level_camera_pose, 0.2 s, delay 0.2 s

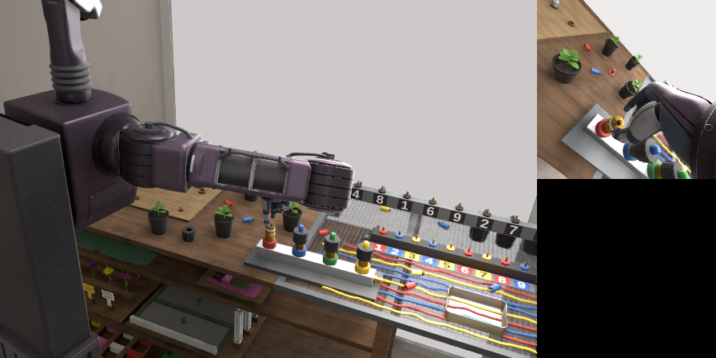R 36 647 1053, 0 100 0, 30 0 95, 22, tips 13 16 105, 12 64 106, 6 36 62, -8 34 55, -18 33 50. Base. Camera 773, 2 45 89, 100 -5 0
R509662513500600500530500595022t500500500i500500500m500500500r500500500l500500500 B500500500

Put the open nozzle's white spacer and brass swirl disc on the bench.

R509667513500600500530500595022t500499500m500500499
